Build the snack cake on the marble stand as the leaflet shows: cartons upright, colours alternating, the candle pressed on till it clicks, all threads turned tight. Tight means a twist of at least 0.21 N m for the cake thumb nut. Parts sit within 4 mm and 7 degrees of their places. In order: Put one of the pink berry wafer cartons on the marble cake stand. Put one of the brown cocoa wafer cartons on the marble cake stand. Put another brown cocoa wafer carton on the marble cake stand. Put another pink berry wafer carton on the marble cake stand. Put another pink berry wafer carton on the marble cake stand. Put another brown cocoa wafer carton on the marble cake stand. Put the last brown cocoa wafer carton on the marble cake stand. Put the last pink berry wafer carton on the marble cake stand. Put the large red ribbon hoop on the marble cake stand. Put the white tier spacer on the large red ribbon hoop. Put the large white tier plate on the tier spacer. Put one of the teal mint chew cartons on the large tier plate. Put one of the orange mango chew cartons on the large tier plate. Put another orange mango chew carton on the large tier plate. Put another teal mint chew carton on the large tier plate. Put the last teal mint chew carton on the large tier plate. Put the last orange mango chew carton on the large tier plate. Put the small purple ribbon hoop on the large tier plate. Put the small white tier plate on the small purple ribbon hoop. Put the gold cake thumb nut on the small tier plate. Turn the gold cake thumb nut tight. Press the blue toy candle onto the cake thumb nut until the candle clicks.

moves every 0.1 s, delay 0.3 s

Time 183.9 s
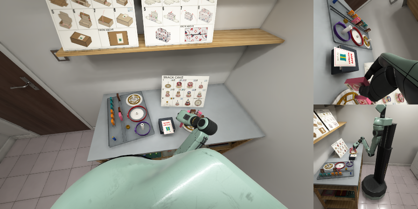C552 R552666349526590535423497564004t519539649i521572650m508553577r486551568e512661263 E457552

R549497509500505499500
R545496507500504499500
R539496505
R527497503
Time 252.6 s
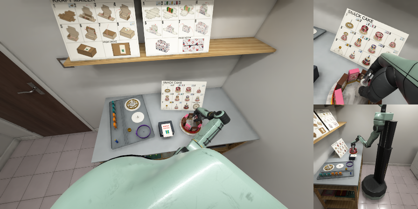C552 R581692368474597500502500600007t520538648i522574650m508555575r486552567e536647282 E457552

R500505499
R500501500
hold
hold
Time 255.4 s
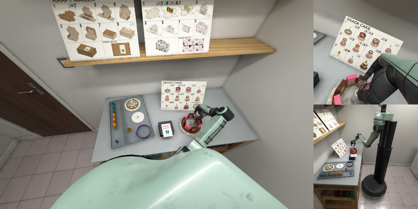C552 R581676368475597501503499600020t519529648i520583650m508552589r486548579e537646283 E457552

R451508519500513504500
R453509519501513504500
R453510519502512503500
R453510519502512503500
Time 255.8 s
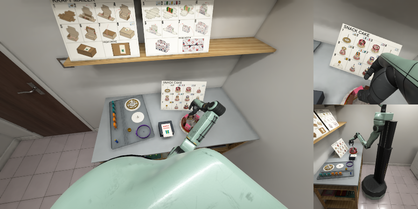C552 R566671375471596505517500599020t519529648i520583650m508552589r486548579e530649283 E457552

R452510519501512503500
R451511519501511503500
R452511519502511503500
R453510519502511503500
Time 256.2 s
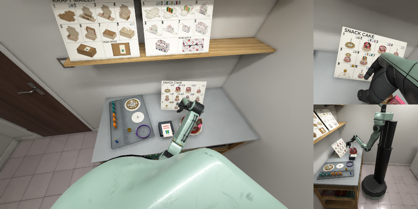C552 R544675384468594512536500593020t519529648i520583650m508552589r486548579e516655280 E457552

R453510518502511503500
R453511518502510503500
R452511519502510502500
R452510519502510502500
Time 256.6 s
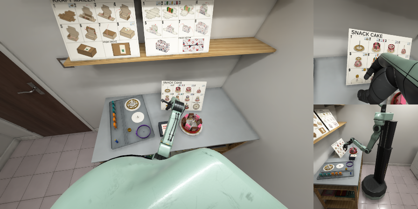C552 R523679393467592519551500586020t519529648i520583650m508552589r486548579e505658277 E457552

R452511519502510502500
R453511519503509502500
R453510519503509502500
R453510518502508502500
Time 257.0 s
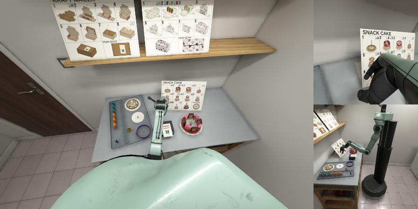C552 R502684401467591527564500577020t519529648i520583650m508552589r486548579e497659277 E457552

R452510519502508502500
R452511519502508501500
R452510519501507501500
R453510519501506501500
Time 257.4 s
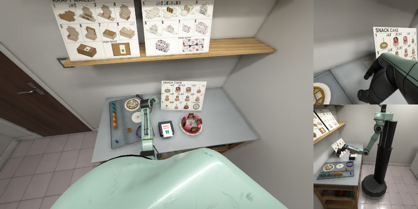C552 R481689410469589534574500567020t519529648i520583650m508552589r486548579e489657282 E457552

R453510519502505501500
R453510518501505501500
R455509518501504501500
R459508517501503501500
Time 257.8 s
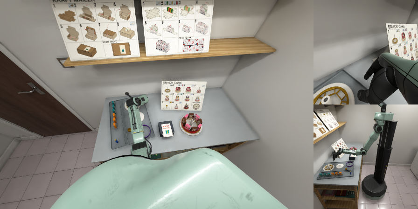C552 R460694419472588539581500559020t519529648i520583650m508552589r486548579e479652292 E457552

R464507514
R475504510
R490501504
hold
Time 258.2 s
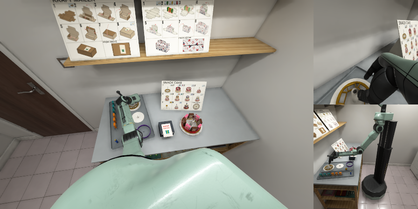C552 R440698427473587542584500554020t519529648i520583650m508552589r486548579e468642303 E457552

R501500499
hold
R500507500
R501518500500501500500
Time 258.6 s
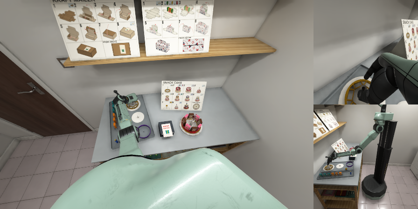C552 R436699429473587542584500554020t519529648i520583650m508552589r486548579e463637308 E457552

R501522500
R500519500
R500512500
hold
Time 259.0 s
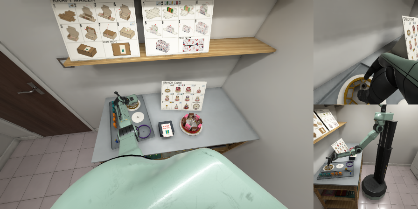C552 R436704429473587542585500553020t519529648i520583650m508552589r486548579e463636309 E457552

R500500500
hold
hold
hold
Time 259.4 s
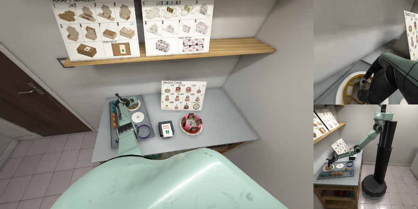C552 R436708429473587542584500554020t519529648i520583650m508552589r486548579e462633311 E457552

hold
hold
R500500501
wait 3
Rt500503500i500496500
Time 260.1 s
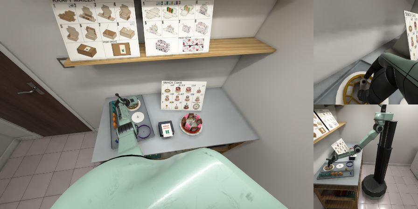C552 R436708429473587542584500554020t519529648i520583650m508552589r486548579e462633311 E457552

Rt500505500i501494500
Ri501494500
Rt500504500i501494500
Rt500503500i500494500
Rt500504500i500494500
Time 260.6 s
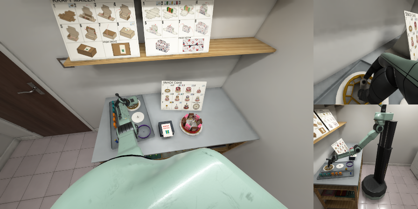C552 R436708429473587542585500553016t519531648i520580650m508552589r486548579e462633312 E457552

Rt500504500i501494500
Rt500501500i500498499
Rt500506498i501492497m500500499r500500499
R500500500t501513496i502486495m500500496r500500496
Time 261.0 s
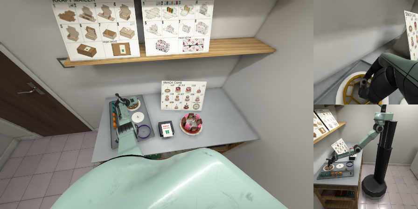C552 R436708429473587542585500553008t520536649i521573651m508552589r486548579e462633312 E457552

Rt502517495i503483494
Rm500500496r500500496
Rt502517495i503483494m500500496r500500497
R500498500m500500496r500500497
R501490499m500500496r500501497
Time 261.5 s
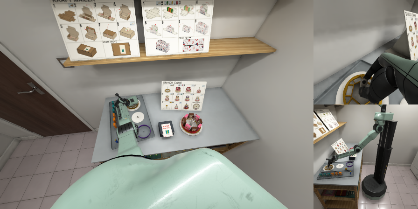C552 R436708429473587542585500553006t519537648i521571650m508552586r486548576e462633311 E457552

R502479499
R508475497500498500500m500500496r500501497
R517479493500495500500
R524485490500494500500m500501497r500501498
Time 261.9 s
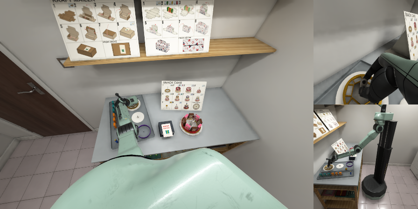C552 R436707429473587542585500553006t519537648i522571650m508553581r486549572e462634310 E457552

R528486489500493500500
R533485487501492500500r500502498
R539483485501491500500
R542482484500490500500
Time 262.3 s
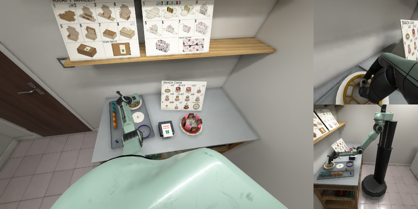C552 R443698426471587540581500558006t519537648i522571650m508553577r486550569e469643303 E457552

R544482483500489500500
R545483483500489500500
R545483483500489500500
R545483483500489500500
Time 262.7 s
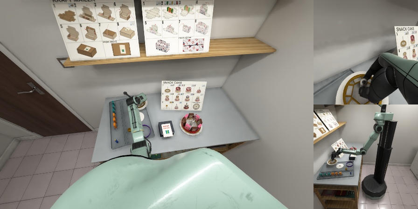C552 R459690419466587536572499569006t519537648i522571650m508554576r486552567e481652292 E457552

R545483482500489500500
R545483482500489500500
R546483483500488501500
R545484483499488501500
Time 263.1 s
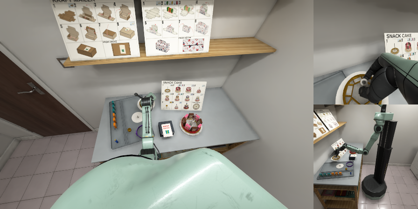C552 R479683411460587530559499580006t519537648i522571650m508554576r486552567e491656284 E457552

R545484483499489500500
R546485483500489500500
R546485483500489500500
R546485483499489500500
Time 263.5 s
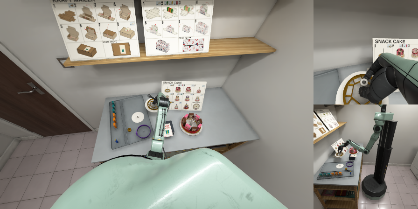C552 R499675403455586523544499590006t519537648i522571650m508554576r486552567e500657281 E457552

R546485483499488500500
R546486483499488500500
R546486482499489500500t503517495
R546486482499489500500
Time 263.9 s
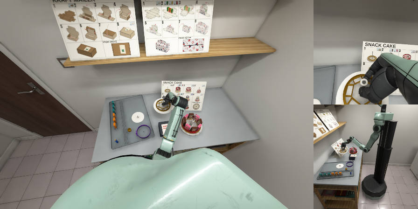C552 R519668395452586515528499596006t519537648i522571650m508554576r486552567e510655283 E457552

R546487482499489500500
R546487483500488500500
R546488482500488500500
R546489482499489500500
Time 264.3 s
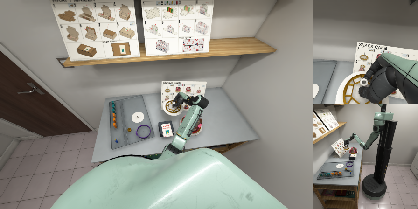C552 R539662386450587506511499599006t520537648i522571650m508554576r486552567e523650288 E457552

R546491482499489500500
R544493482500489500500
R542496483500489499500
R535504486499491499500
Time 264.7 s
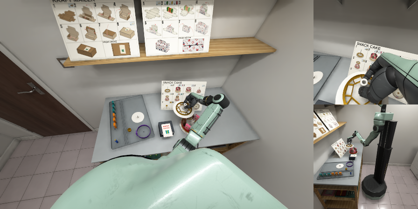C552 R559657378450586498493499600006t520537648i522571650m508554576r486552567e538640292 E457552

R525510490499494500500
R513508494500497499500
hold
R500499500500500499500
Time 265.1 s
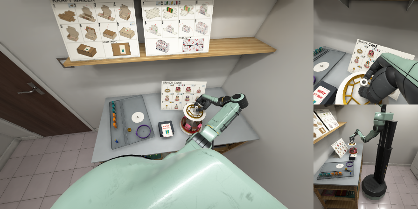C552 R578657371451586489477499597006t520537648i522571650m508554576r486552567e552628295 E457552

hold
hold
R500507500500497499500
R499513500501495498500
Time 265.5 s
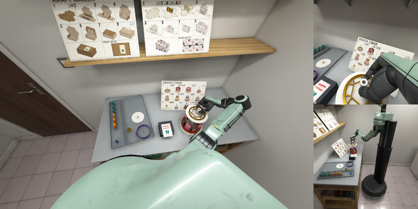C552 R581659369451587488474499597006t520537648i522571650m508554576r486552567e555626295 E457552

R499513500501497498500
R499510499500499499500
R500505499
hold
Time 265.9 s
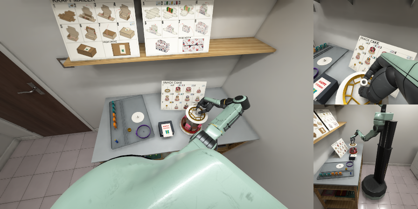C552 R581662369453587487470499595006t520537648i522571650m508554576r486552567e555625295 E457552

hold
hold
hold
hold
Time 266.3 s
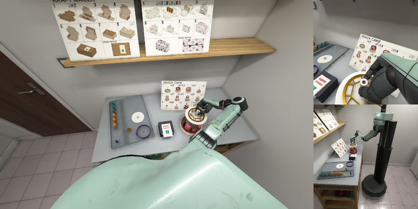C552 R581665369454588486469499595006t520537648i522571650m508554576r486552567e555625295 E457552

hold
R499499499
hold
hold
